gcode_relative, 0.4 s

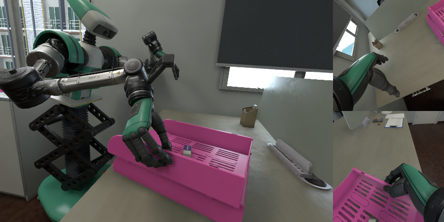R 631 -548 112, 61 0 -79, -21 -96 -16, 3, tips 16 35 124, 21 53 125, 4 54 125, -13 53 122, -27 51 110. L 512 31 258, 0 0 -100, -100 0 0, 96, tips 15 12 123, 21 -106 124, 4 -106 125, -13 -107 122, -28 -104 102. Camera 671 -852 287, -15 96 -24, 98 17 7

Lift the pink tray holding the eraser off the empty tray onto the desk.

T1 G91 G1 X-1.0 Y-1.8 Z17.4 A4.1 B-1.3 C0.0 S0.0
